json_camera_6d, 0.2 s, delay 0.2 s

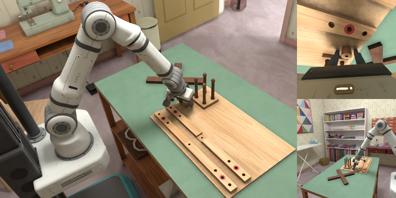R 175 16 1237, 36 45 82, -79 -32 53, 46. Base. Camera 873, -14 -74 -65
{"arm": {"position": [0.175, 0.016, 1.237], "rotation": [-0.503, 0.830, -0.240, -0.786, -0.323, 0.527], "gripper": 0.046}, "base": [0.000, 0.000, 0.000]}

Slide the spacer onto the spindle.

{"arm": {"position": [0.175, 0.017, 1.237], "rotation": [-0.502, 0.831, -0.240, -0.786, -0.323, 0.527], "gripper": 0.017}, "base": [0.000, 0.000, 0.000]}
